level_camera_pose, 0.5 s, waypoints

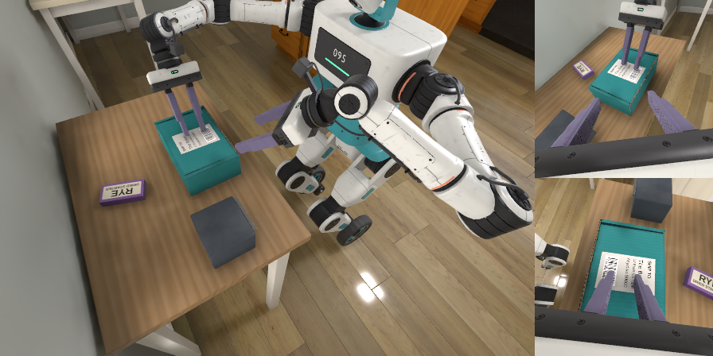R -195 545 574, 28 82 -51, -85 -3 -52, 38. L -27 455 467, -71 64 31, 40 0 92, 90. Base. Camera 644, 2 80 60, 100 -2 0
R451636394528582449415497448038 L493614367429564531540500592090 B500500500

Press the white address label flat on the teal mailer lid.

R449626399528582450415497448078
